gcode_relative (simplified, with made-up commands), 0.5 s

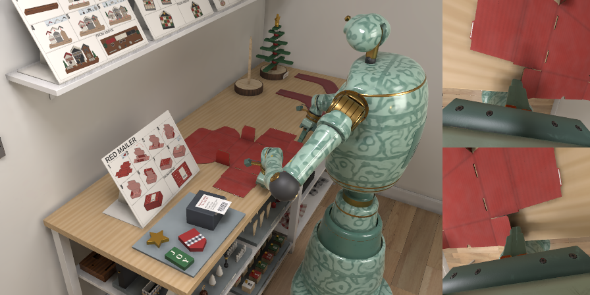R 345 -196 30, 26 31 -91, -1 -95 -32, 0. L 341 198 31, 26 -32 -91, 1 -94 33, 0. Base. Camera -249 1543 1143, 43 -73 -54, -86 -51 1

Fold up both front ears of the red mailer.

T1 G91 G1 X0.2 Y39.5 Z33.1 A-4.9 B0.0 C0.1 S0.0
T2 G91 G1 X0.4 Y-39.1 Z32.7 A4.8 B0.4 C-0.1 S0.0
